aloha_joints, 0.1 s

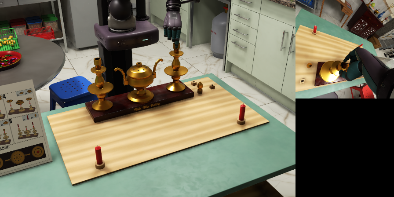R joints 27 11 66 126 -62 50 105, 414 131 259, 0 0 -100, 90 -44 0, 20, tips 15 23 124, 15 70 125, 6 45 69, -10 42 62, -21 40 56. Torso joints 729. Base. Camera 1680 -517 809, -80 32 -50, 39 92 -3
[0.472, 0.187, 1.150, 2.192, -1.075, 0.871, 1.838, 0.20, 0.015, 0.023, 0.124, 0.015, 0.070, 0.125, 0.006, 0.045, 0.069, -0.010, 0.042, 0.062, -0.021, 0.040, 0.056, 0.729, 0.000, 0.000, 0.000]

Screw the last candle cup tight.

[0.470, 0.188, 1.149, 2.193, -1.077, 0.872, 1.841, 0.21, 0.015, 0.023, 0.125, 0.015, 0.071, 0.126, 0.006, 0.045, 0.071, -0.010, 0.042, 0.064, -0.021, 0.039, 0.059, 0.729, 0.000, 0.000, -0.001]
